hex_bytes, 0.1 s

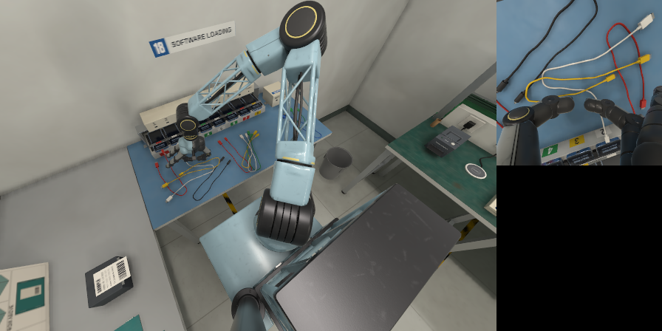R -270 752 507, -14 99 -3, -97 -14 -21, 15, tips 0 -20 158, 30 125 156, 0 18 159, -30 125 157. Base. Camera 1632, 0 85 53, 100 0 0

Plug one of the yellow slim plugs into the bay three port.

80983B80B7F283666CE63800800800800800800800800800800800800800800800
